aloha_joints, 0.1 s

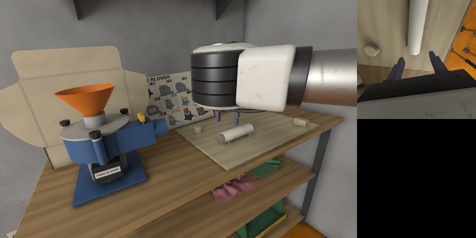R joints -35 91 89 86 -91 -91 19, 808 -76 108, -1 0 -100, -93 -35 1, 64. Torso joints 640. Base. Camera 359 353 362, 84 -41 -36, -46 -88 -9
[-0.616, 1.588, 1.562, 1.498, -1.592, -1.591, 0.325, 0.58, 0.640, 0.000, 0.000, 0.000]

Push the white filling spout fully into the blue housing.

[-0.567, 1.569, 1.565, 1.467, -1.573, -1.582, 0.473, 0.58, 0.640, 0.000, 0.000, 0.000]
